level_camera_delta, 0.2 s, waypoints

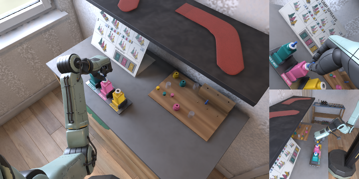R -164 727 563, 17 99 0, 45 -7 89, 0, tips 20 45 149, 22 67 151, 8 54 78, -13 51 69. Base. Camera 888, -1 83 55, 100 1 0

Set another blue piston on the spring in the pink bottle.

R504502498506500512500t501508498i501491498m500499500r500499501 B500500500
